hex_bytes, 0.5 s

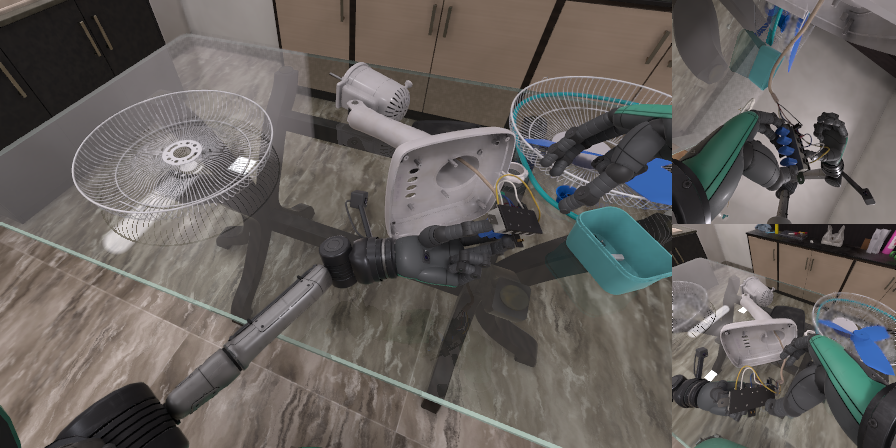R 262 290 299, -52 85 1, 23 13 96, 64, tips 15 5 125, 23 86 125, 6 82 125, -10 40 66, -21 39 60. L 194 347 269, 58 -77 -26, -81 -55 -18, 41, tips 15 -20 124, 27 -91 125, 5 -62 123, -10 -43 56, -22 -41 51. Camera 542, -2 77 63, 100 2 0

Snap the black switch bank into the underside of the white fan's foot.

8886BB84669972B4078D08068B67F87FF7A98037FF7D17F48007FD7EF7FC8007F4800800800800800800B9F800800800800800800800800800800800800800800800
